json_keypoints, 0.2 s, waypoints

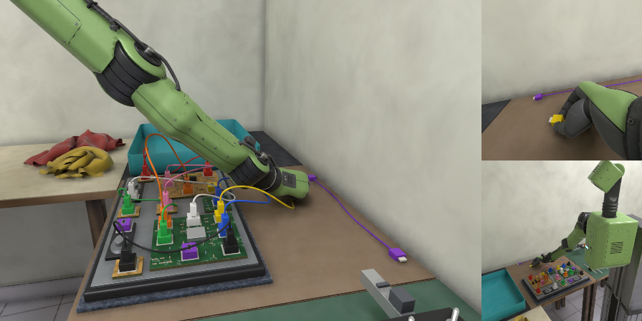R 376 -670 13, 74 8 -67, 12 -99 1, 5, tips 16 34 124, 15 63 126, 7 44 70, -10 40 61. Base. Camera -405 -666 359, 94 15 -32, 15 -99 -1
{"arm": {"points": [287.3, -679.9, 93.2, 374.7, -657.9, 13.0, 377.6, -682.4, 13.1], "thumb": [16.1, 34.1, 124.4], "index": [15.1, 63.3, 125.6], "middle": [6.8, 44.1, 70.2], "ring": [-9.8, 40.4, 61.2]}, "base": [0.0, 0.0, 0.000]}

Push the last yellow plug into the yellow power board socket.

{"arm": {"points": [287.2, -679.4, 91.0, 374.6, -659.2, 10.6, 377.0, -679.0, 10.7], "thumb": [16.8, 53.0, 117.6], "index": [18.0, 43.9, 119.0], "middle": [6.7, 44.1, 67.7], "ring": [-9.8, 40.4, 58.2]}}
